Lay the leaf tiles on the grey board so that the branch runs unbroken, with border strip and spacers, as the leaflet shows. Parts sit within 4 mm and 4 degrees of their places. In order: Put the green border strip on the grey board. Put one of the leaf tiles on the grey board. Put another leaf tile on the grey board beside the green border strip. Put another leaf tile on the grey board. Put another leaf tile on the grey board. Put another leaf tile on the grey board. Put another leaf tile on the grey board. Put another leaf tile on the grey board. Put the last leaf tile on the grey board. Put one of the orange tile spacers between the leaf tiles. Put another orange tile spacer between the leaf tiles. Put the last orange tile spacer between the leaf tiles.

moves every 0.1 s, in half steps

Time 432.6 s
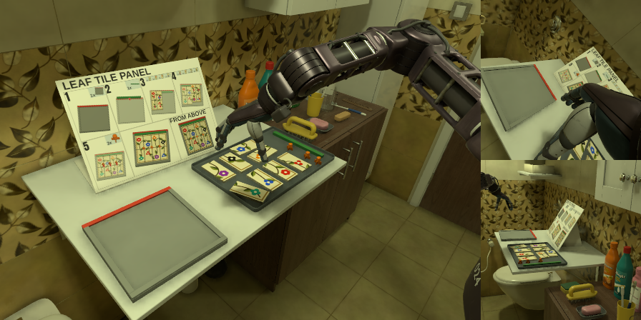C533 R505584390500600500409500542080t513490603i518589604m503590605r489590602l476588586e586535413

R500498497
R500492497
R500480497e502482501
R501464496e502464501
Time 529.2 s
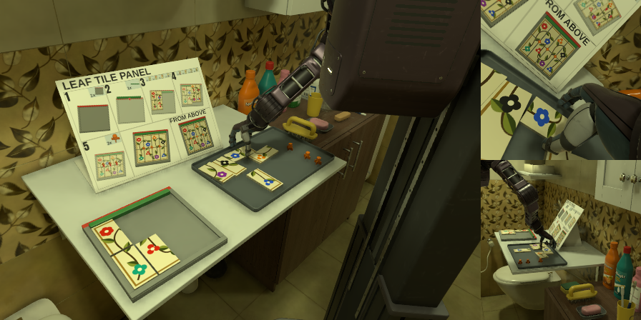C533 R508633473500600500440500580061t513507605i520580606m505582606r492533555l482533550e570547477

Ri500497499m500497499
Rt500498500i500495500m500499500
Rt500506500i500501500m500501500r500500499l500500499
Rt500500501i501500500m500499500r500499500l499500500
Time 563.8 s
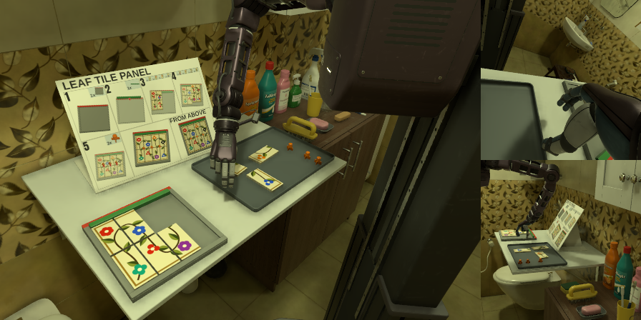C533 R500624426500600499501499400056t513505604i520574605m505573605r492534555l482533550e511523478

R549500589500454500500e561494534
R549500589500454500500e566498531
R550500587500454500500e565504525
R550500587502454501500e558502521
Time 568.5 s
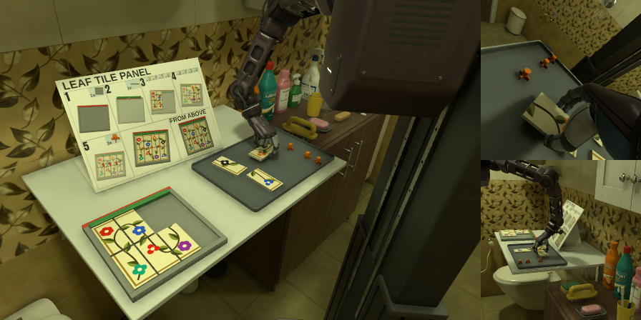C533 R527633475500600500577500436045t513510604i520568605m505568605r492534548l482535543e532529486

hold
R499488497500502500500r500501499
R494474492500504500500
R484458478502512501500
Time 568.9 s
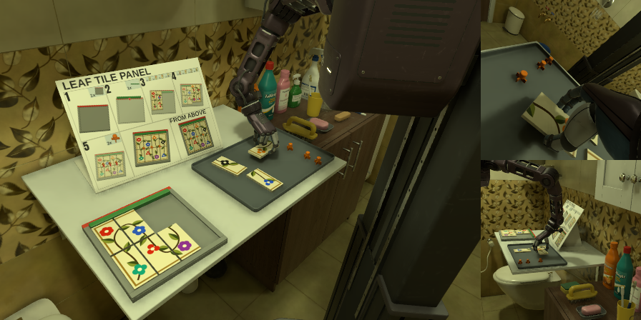C533 R526630474500600500575500434045t513510604i520568605m505568605r492535547l482535543e534527486

R470450463503522503500
R452456445506534506500
R440472431508542507500
R433486422510548507500
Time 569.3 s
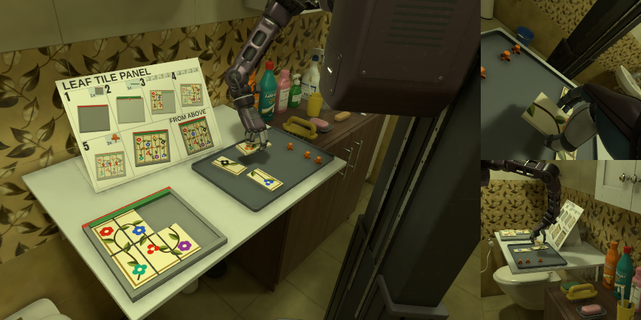C533 R516622462496600506556507417045t513510604i520568605m505568605r492535547l482535543e536522488

R428494416512550508500
R428498416515552507500
R428498416513552506500
R428498416510550503500
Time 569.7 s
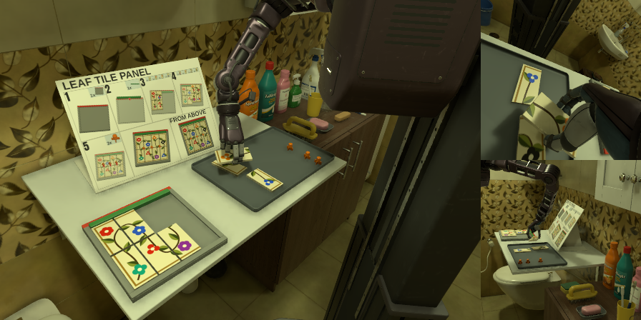C533 R501622446496598518521518404045t513510604i520568605m505568605r492535547l482535543e529524486

R430500417506550502500
R429500419499552502500
R427498418496552501500
R429498421491552501500
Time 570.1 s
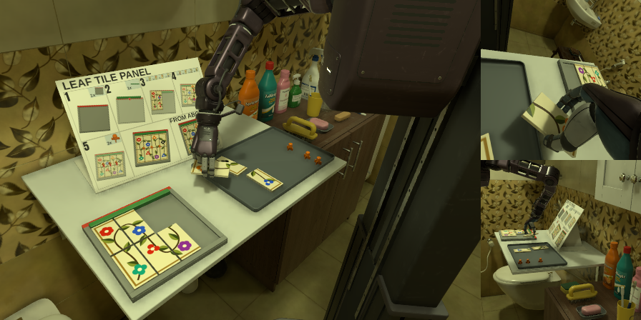C533 R485622429503598517485518403045t513510604i520568605m505568605r492535547l482535543e516527480

R431498421489552503500
R437498427486548506500e485542476
R442500431487544506500e511564480
R448502439489538507500e536588480
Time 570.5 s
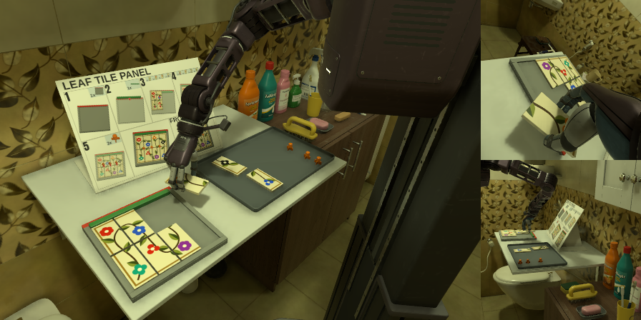C533 R472622413504600507453508412045t513510604i520568605m505568605r492535547l482535543e512536474

R457504451492532506500t500516498r500501500e555604473
R464506461494528506500e562608463
R467508464496528505500e558602449
R463522463496530505500e550600430
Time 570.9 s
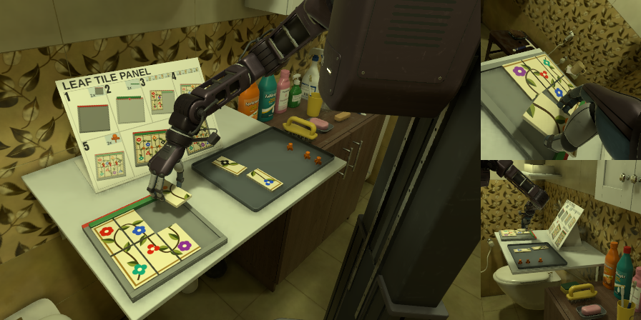C533 R463623404502600501436502423045t512510604i520568605m505568605r492536547l482535543e522557466

R464536461497530503500e539592416
R476540471499522502500e529566429
R490534486e518534457
R499520496501504503500
